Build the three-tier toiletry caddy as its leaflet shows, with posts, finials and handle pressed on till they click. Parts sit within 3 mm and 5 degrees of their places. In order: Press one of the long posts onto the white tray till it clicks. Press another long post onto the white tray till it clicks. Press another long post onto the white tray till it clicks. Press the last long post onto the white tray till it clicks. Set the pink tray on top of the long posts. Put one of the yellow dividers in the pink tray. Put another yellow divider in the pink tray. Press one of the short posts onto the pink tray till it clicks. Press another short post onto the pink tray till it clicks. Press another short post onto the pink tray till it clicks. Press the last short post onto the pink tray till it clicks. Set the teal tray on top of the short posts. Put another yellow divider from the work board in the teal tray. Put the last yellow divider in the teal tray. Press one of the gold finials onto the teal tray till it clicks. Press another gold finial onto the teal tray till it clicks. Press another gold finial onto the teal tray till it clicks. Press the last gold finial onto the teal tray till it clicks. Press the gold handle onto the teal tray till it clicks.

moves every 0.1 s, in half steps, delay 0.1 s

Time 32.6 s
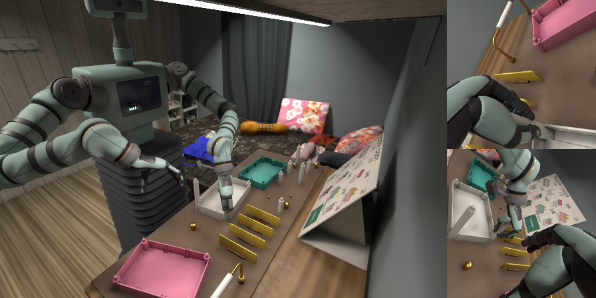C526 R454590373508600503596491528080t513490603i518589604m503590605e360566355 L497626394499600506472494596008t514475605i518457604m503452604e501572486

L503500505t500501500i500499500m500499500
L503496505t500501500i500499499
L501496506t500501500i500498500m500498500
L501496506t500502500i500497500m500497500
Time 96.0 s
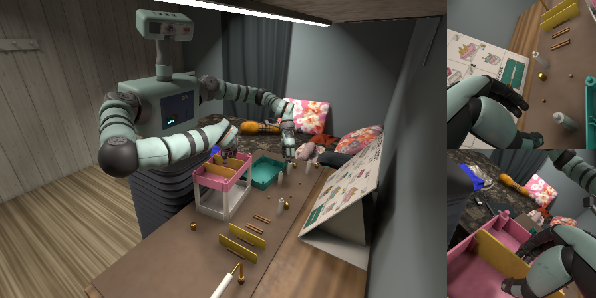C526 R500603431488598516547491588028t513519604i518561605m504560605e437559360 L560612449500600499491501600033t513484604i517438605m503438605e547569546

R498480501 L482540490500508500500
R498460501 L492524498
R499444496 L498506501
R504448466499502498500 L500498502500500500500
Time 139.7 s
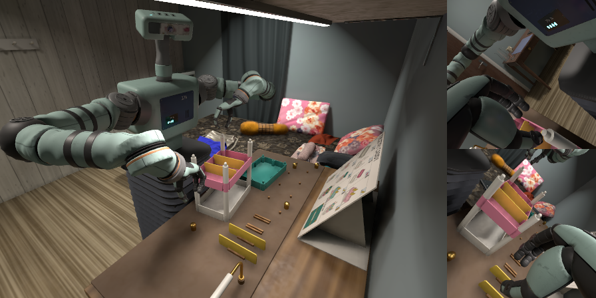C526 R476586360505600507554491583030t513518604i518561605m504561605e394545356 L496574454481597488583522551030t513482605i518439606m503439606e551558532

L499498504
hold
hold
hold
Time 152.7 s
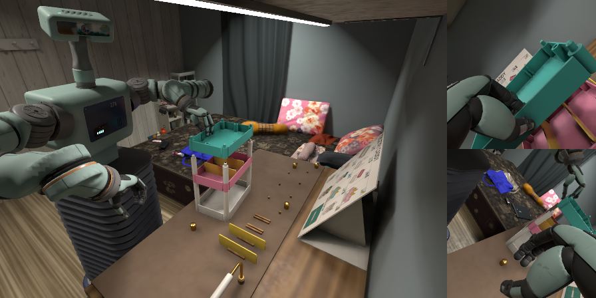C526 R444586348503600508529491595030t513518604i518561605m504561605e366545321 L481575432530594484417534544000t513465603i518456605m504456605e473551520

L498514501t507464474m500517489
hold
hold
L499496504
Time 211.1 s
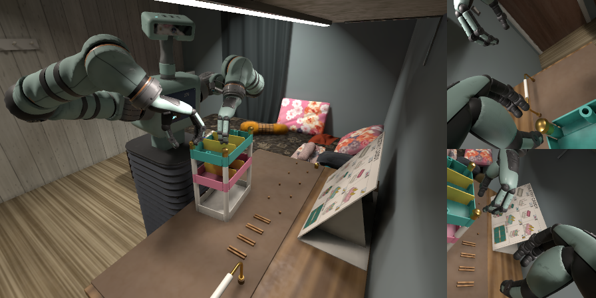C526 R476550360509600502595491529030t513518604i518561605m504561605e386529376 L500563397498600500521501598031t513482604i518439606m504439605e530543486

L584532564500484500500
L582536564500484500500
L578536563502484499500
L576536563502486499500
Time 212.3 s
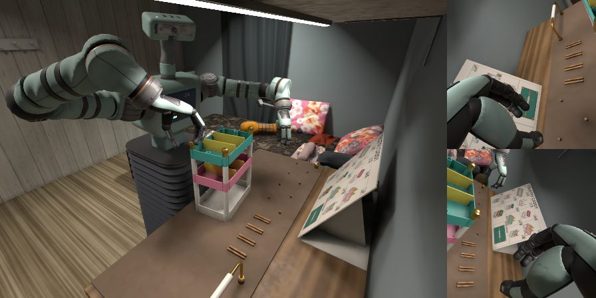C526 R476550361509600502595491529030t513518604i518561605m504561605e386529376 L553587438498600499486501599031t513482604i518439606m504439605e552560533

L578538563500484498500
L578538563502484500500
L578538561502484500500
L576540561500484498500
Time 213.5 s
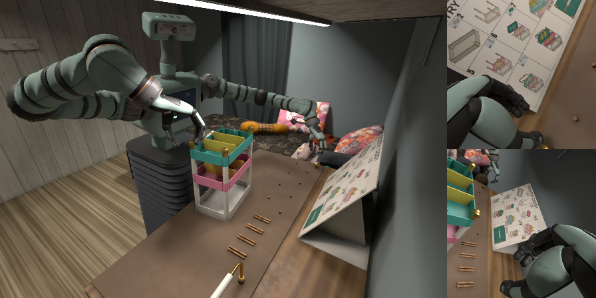C526 R477550361509600502595491529030t513518604i518561605m504561605e386529376 L603618477499600500453500588031t513482604i518439606m504439605e548572555

L515554514500494498500
L505532505
L500508502
hold
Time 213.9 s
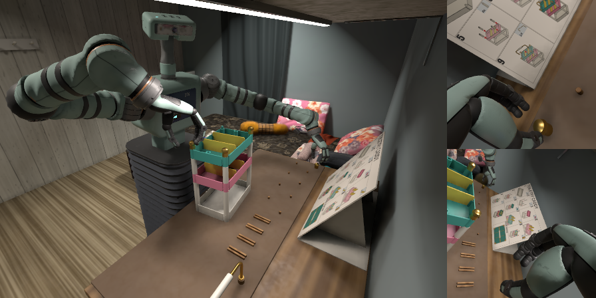C526 R477550361509600502595491529030t513518604i518561605m504561605e386529376 L609630481500600500448500585031t513482604i518439606m504439605e547578553

hold
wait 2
L498496500
L496496499
hold
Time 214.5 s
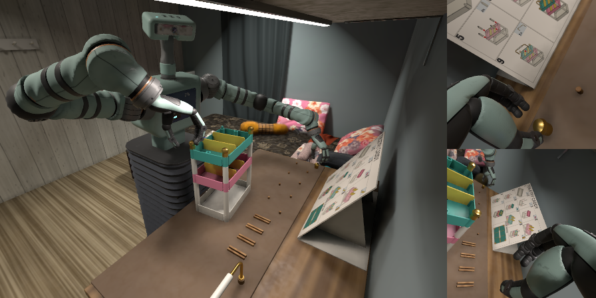C526 R477550361509600502595491529030t513518604i518561605m504561605e386529376 L609630481500600500448500585031t513482604i518439606m504439605e547578553

hold
hold
L500510502t500496501i500506500m500504501
L500522502
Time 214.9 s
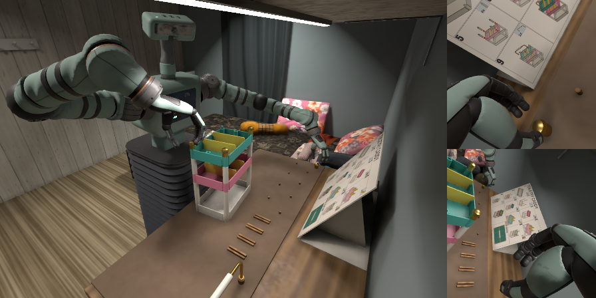C526 R477550361509600502595491529030t513518604i518561605m504561605e386529376 L609630481500600500448500585031t513482604i518439606m504439605e547578554

L500526502t500495500i500506500m500505500
L498522501t499494500i500506500m500506500
L498510501t499494500i500506500m500506500
Li500506500m500505500
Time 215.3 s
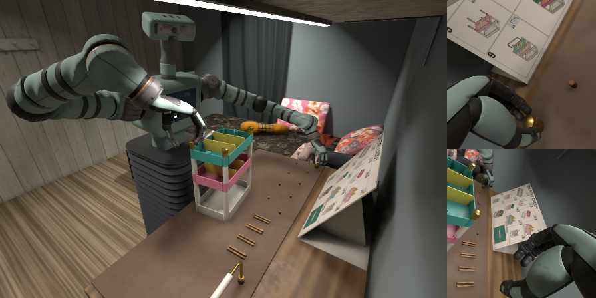C526 R477550361509600502595491529030t513518604i518561605m504561605e386529376 L609636481500600500448500585017t513476605i518447606m504446606e546580552

Lt500500499i500501499m500506499
Lt501494498i499504498m500502499
Lt501487496i499508497m500502498
Lt502482495i499510497m500503498
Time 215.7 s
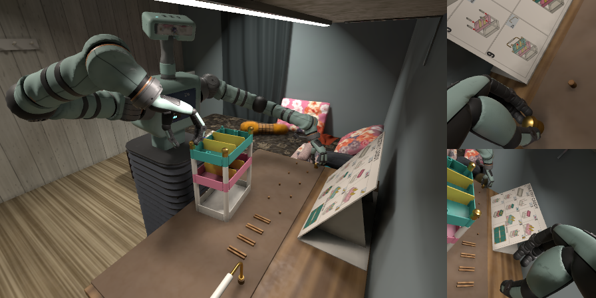C526 R476550361509600502595491529030t513518604i518561605m504561605e386529376 L609636481500600500448500585014t513476605i518449605m504449606e546581552

Lt501486496i500508497
hold
Li500509497
Lt501487496
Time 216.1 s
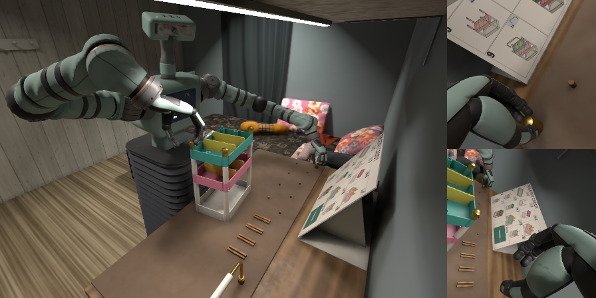C526 R476550361509600502595491529030t513518604i518561605m504561605e386529376 L609636481500600500448500585013t513474604i518450605m503448605e546581552

Lt501486496
Lm500505498
hold
Lt502485495i498510497
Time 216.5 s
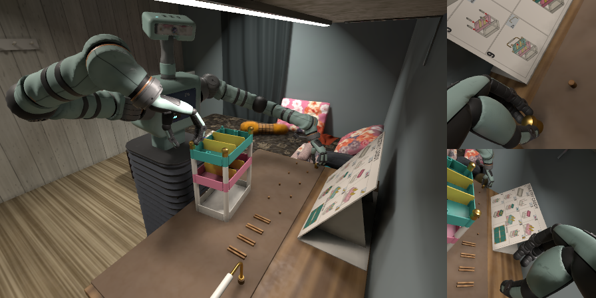C526 R477550361509600502595491529030t513518604i518561605m504561605e386529376 L609636481500600500448500585012t512474605i519450605m503448605e546581552

L498494501
L496474501500502500500
L488452499500506500500t502485495i499511496
L468432495500512500500t502484495m501505498
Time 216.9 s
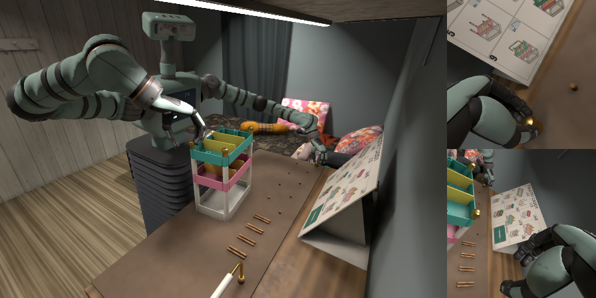C526 R477550361509600502595491529030t513518604i518561605m504561605e386529376 L608632481500600500449500586012t512474604i517449606m503448605e547580553

L445420489500520500500
L427420485500524500500i500512496
L416428483500524502500
L410434481500524502500
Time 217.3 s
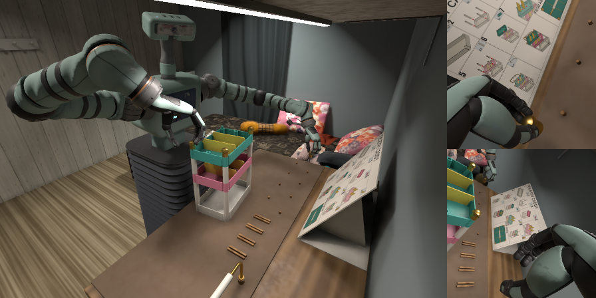C526 R476550361509600502595491529030t513518604i518561605m504561605e386529376 L596616478501600500462500592012t512474604i518450606m504448605e547573560

L406438480500524502500
L405442478500524502500
L405442478500524502500
L404442480500526502500
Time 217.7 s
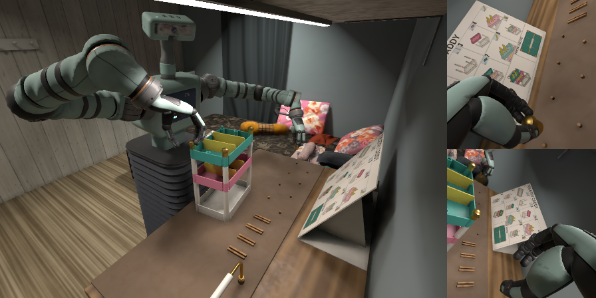C526 R477550361509600502595491529030t513518604i518561605m504561605e386529376 L576604473501600500479500598012t512474604i518450606m504448605e548567564

L402444479500526502500
L402446479500524502500
L403446478500524502500
L401446477500524502500
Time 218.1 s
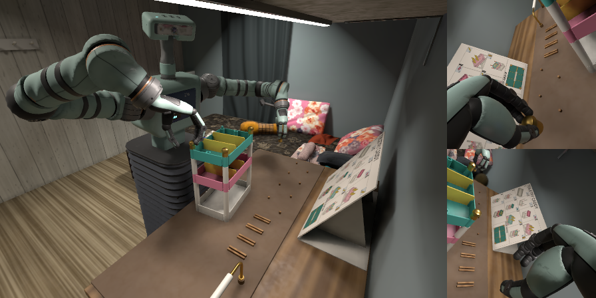C526 R476550361509600502595491529030t513518604i518561605m504561605e386529376 L555592468501600500497500600012t512474604i518450606m504448605e549562564

L400446479500526502500
L402446479500526502500
L403446478500524502500
L401448477500524502500
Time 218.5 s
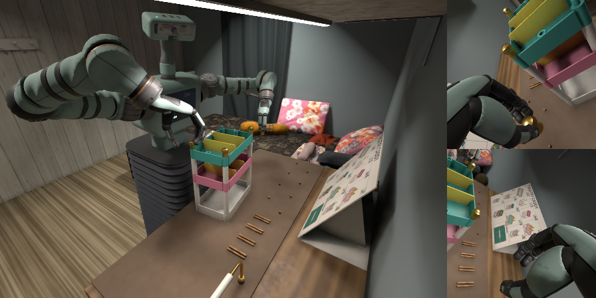C526 R476550361509600502595491529030t513518604i518561605m504561605e386529376 L534581463501600500515500599012t512474604i518450606m504448605e551556556

L400448479500524502500
L402448479500524502500
L402448479500526502500
L404452480500524502500e497472423
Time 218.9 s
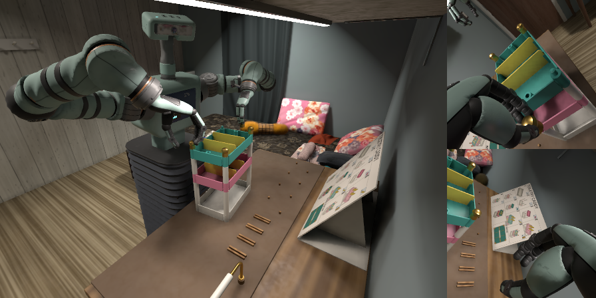C526 R476550361509600502595491529030t513518604i518561605m504561605e386529376 L512570458501600500533500594012t512474604i518450606m504448605e553549543

L412464482500522502500e493482424
L437488488500516502500
L464508496500510502500
L483510502
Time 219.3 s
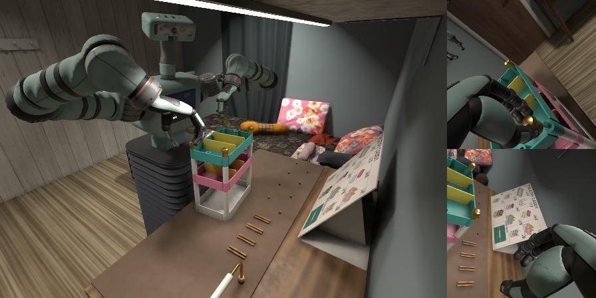C526 R476550360509600502595491529030t513518604i518561605m504561605e387530376 L496565453500600500546500589012t512474604i518450606m504448605e552544528

hold
hold
hold
hold
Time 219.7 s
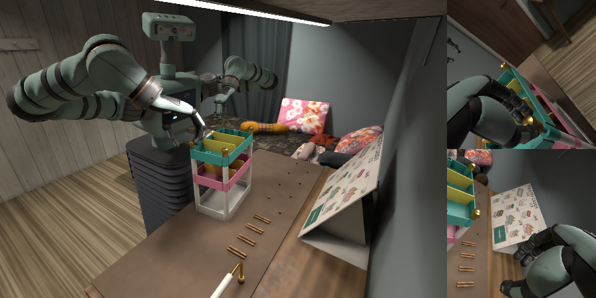C526 R476550361509600502595491529030t513518604i518561605m504561605e386530376 L495567454500600500547500588012t512474604i518450606m504448605e552545527

L500498502
L501498502
L501500504
hold
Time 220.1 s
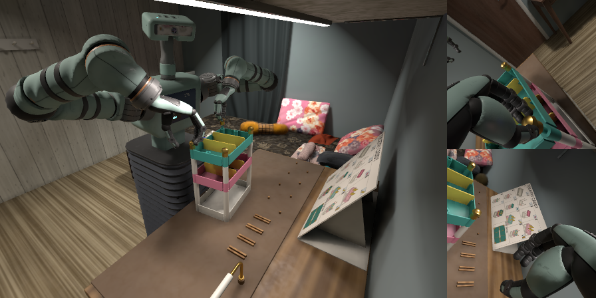C526 R476550360509600502595491529030t513518604i518561605m504561605e386530376 L495567453499600500547500588012t512474604i518450606m504448605e552545527

hold
hold
L500498502500500502500
L500502502501500502500
L501508504
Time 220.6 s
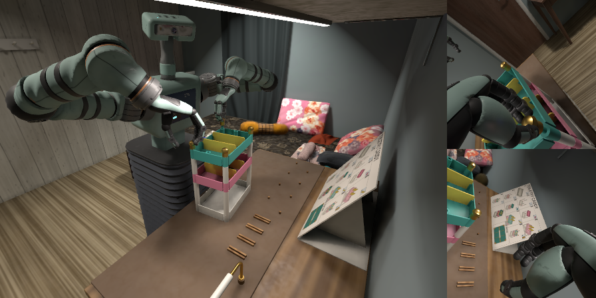C526 R476550360509600502595491529030t513518604i518561605m504561605e386530376 L495567453499600500547500588012t512474604i518450606m504448605e552546527

L499514504
hold
L499502504
hold
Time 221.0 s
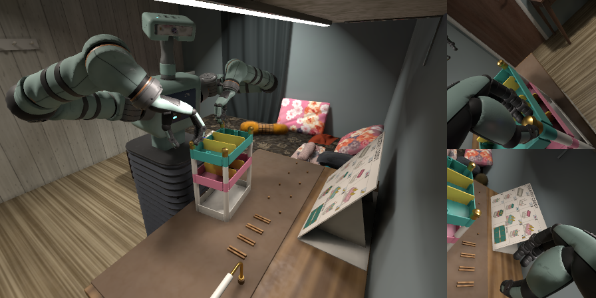C526 R476550360509600502595491529030t513518604i518561605m504561605e386530376 L495570453498600501547500588012t512474604i518450606m504448605e552548527

hold
L501506502t502481493i499514494m500506498
L501516502t503477491i499516493m500507497
L500518502t503476491i498517493m500508497
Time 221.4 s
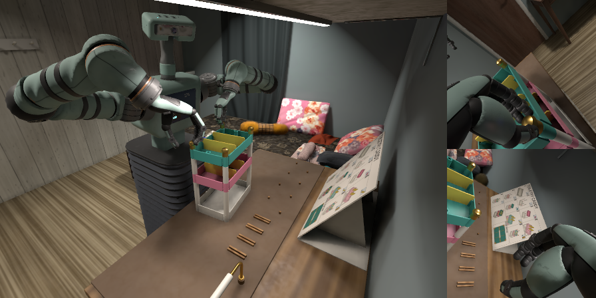C526 R476550360509600502595491529030t513518604i518561605m504561605e386530376 L495571453498600501547500588012t512474604i519450605m503449605e552548527

L499520504t503475490
L500520502
hold
hold
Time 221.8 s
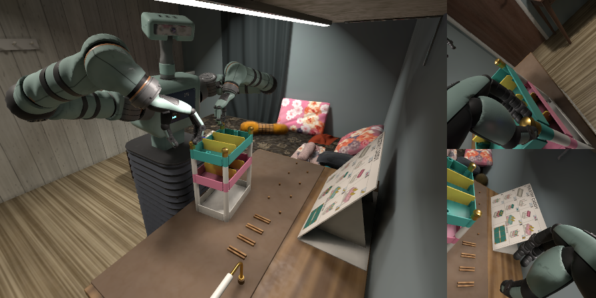C526 R476550361509600502595491529030t513518604i518561605m504561605e387530376 L494572454499600500547500588012t511474604i516451605m503449605e552549527

hold
L504508501t503480493i501512495m501506498
L504500501t501493498i501504498m500502499
L503498503t500501500i500499500m500499500
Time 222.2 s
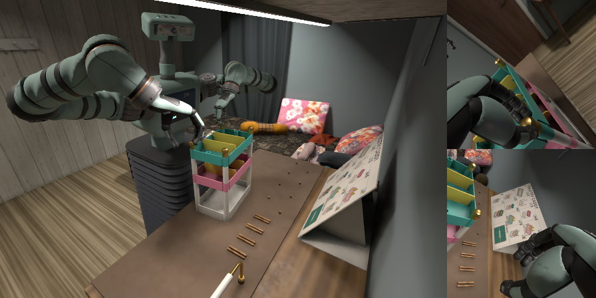C526 R476550361509600502595491529030t513518604i518561605m504561605e387530376 L495572453498600501547500588012t511474605i517451605m503449605e552549527

L501496502t499501500i499499500
Lt500502500i499499500m500498500
Lt500502500i499498500m500497500
L501496504t500505500i499493500m500494500
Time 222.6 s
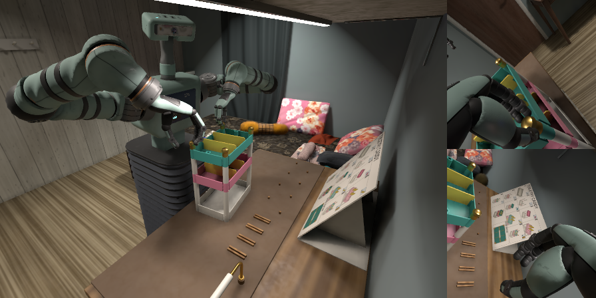C526 R476550360509600502595491529030t513518604i518561605m504561605e387530376 L495571453498600501547500588017t511477605i516448605m503447605e552549527

L501494504t501507500i500489500m500493500
L500490502t501504500i501491500m501495500
L498482501i502497500
L497460503t501500500
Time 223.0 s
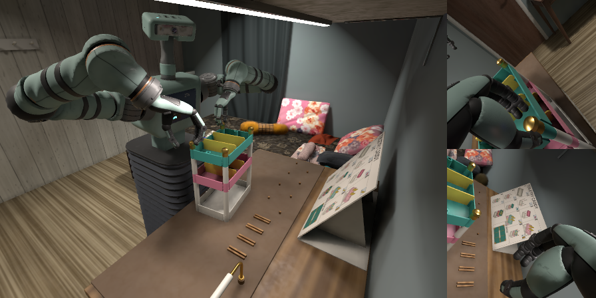C526 R477550360509600502595491529030t513518604i518561605m504561605e386530376 L495570453498600501547500588031t512482605i516438605m503440605e552548527

L499440504
L499444504
L499458504
L499476504
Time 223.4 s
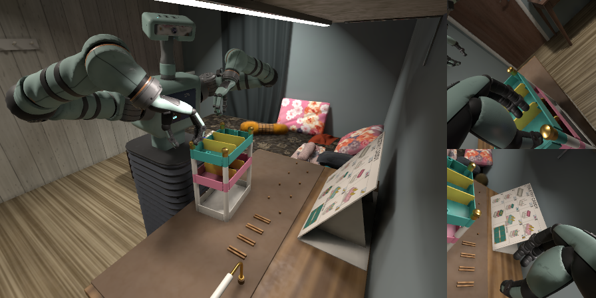C526 R476550360509600502595491529030t513518604i518561605m504561605e386530376 L495559453498600501547500588030t512482605i518439605m504439605e551540527

hold
hold
hold
hold
Re508514494
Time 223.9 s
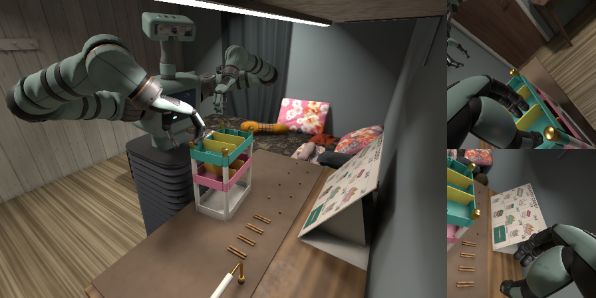C526 R476550360509600502595491529030t513518604i518561605m504561605e386530376 L495558453498600501547500588030t512482605i518439605m504439605e551538527

Re511530488
Re516540485
Re518542486
Re520544486
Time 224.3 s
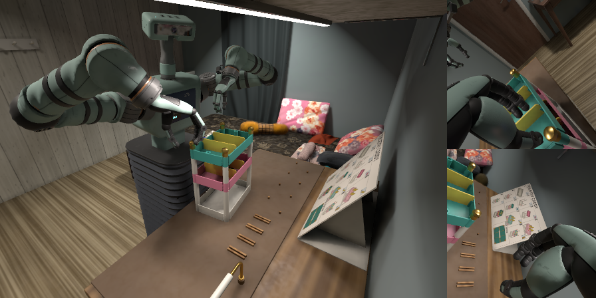C526 R476550360509600502595491529030t513518604i518561605m504561605e388535374 L495558453498600501547500588030t512482605i518439605m504439605e551538527

Re526550485 Le500500500
Re534558485 Le501510496
Re540560487
Re539552491
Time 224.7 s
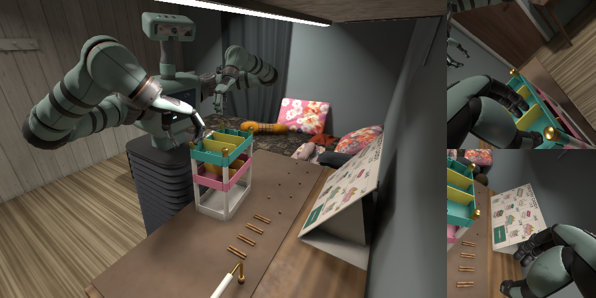C526 R476550360509600502595491529030t513518604i518561605m504561605e392546372 L495558453498600501547500588030t512482605i518439605m504439605e551539526

hold
Re515508497
L499496504
hold
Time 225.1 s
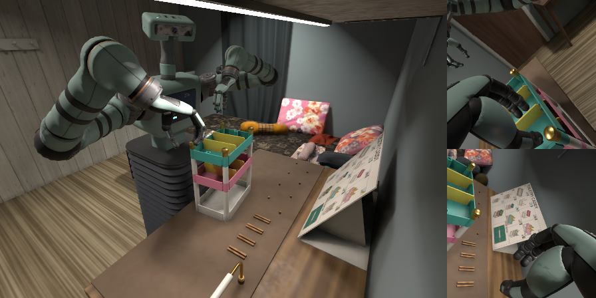C526 R476550360509600503595491529030t513518604i518561605m504561605e397552370 L495558453498600501547500588030t512482605i518439605m504439605e551539526

hold
R504518491500508502500 L527494516493498503500
R512542476500518502500 L556488533486498507500
R518560465501526502500 L579484547482496508500
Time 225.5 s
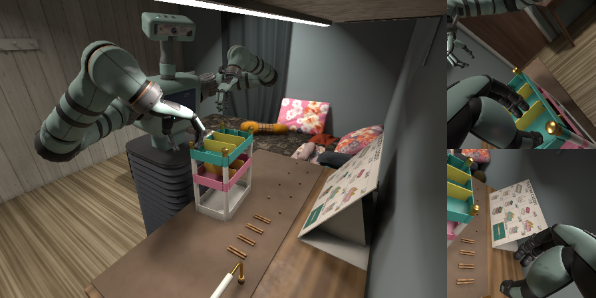C526 R477553358508600502597492524030t513518604i518561605m504561605e397553370 L499557455497600497546504588030t513482605i518439605m504439605e552540529

R521572455501532504500 L593484552479494510500
R522576448499534504500e514546503 L596484555477494509500
R523574444499536504500e524546503 L596484555477494509500
R524572440499536504500 L597484553479494510500
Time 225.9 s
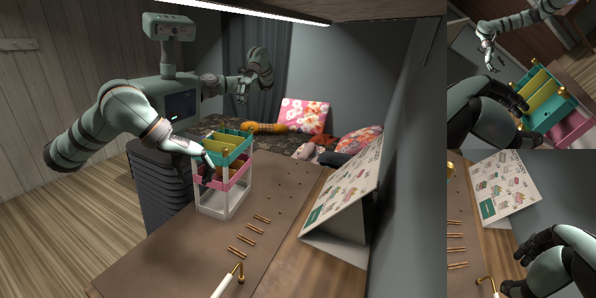C526 R482570347506600502600494501030t513518604i518561605m504561605e398562371 L519554466490598480542522588030t513482605i518439605m504439605e552550552

R525570436497536503500 L593484550480496508500
R525570436497536503500 L575486540484496507500
R525570436499536504500 L553490529488496506500
R524572440500536502500 L527494516
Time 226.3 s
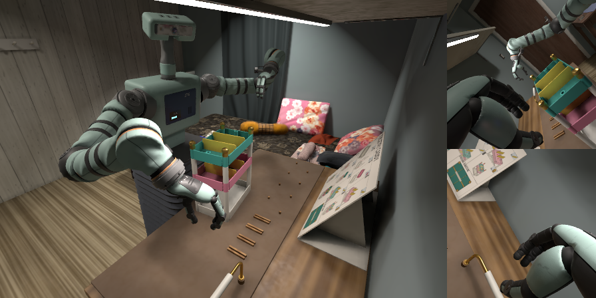C526 R488586333503600501597497474030t513518604i518561605m504561605e404569372 L537551475485593467537537585030t513482605i518439605m504439605e548557568

R523576446498534501500
R517582455497534503500
R512584468499534504500
R506570483498524501500
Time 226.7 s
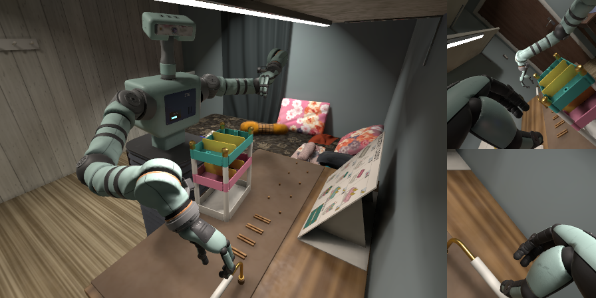C526 R492604322501600501587500450030t513518604i518561605m504561605e412575373 L539550476485593465537538585030t513482605i518439605m504439605e547558570

R503552495498514501500
R500526500
hold
hold
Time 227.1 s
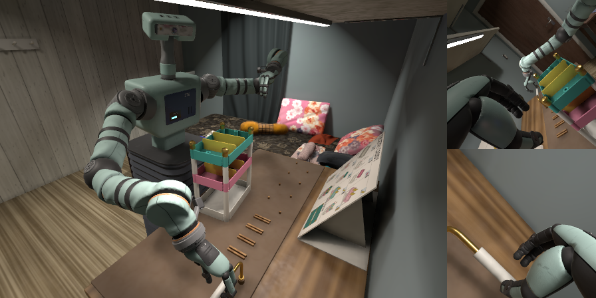C526 R493614320499600500582501442030t513518604i518561605m504561605e415580375 L539550476485593465537538585030t513482605i518439605m504439605e547558570

hold
hold
hold
L498496501
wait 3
R498512501t500505500i499496500m500496500
R498526501
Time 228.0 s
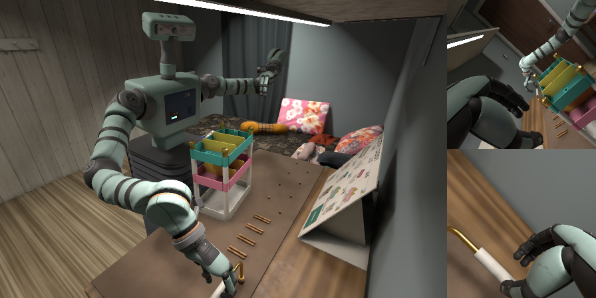C526 R493614320500600500582500442030t513518604i518561605m504561605e415580375 L539550476485593465537538585030t513482605i518439605m504439605e547558570

R498526501t500505500i500496500m500496500
R498522501t500504500i500496500m500496500
R500512502t500504500i500496500m500496500
Ri500496500m500496500
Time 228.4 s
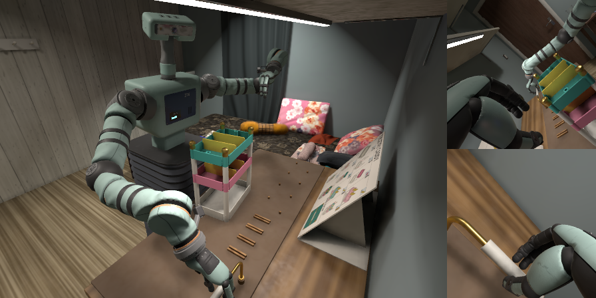C526 R493620320499600500582501442018t513524604i518555605m504555605e415582376 L539550476485593465537538585030t513482605i518439605m504439605e547558570

Rt500504500i500496500m500496500
R498496501t500504500i500495500m500496500
Rt499500500i500499500m500501500
Rt500506498i500497499m500499499
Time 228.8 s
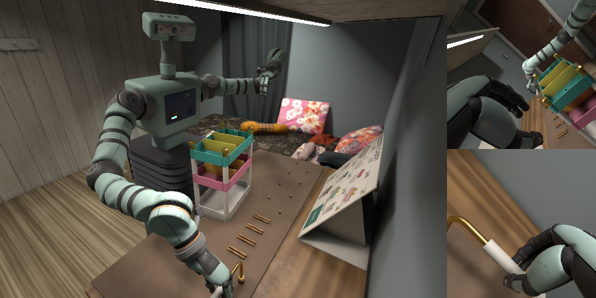C526 R493620320500600500582501443013t513526605i518552606m504552605e415582376 L539550476485593465537538585030t513482605i518439605m504439605e547558570

Rt501513495i500493497m500497498
Rt502517494i499490496m500495498
Rt501515495
Rm500495498
hold
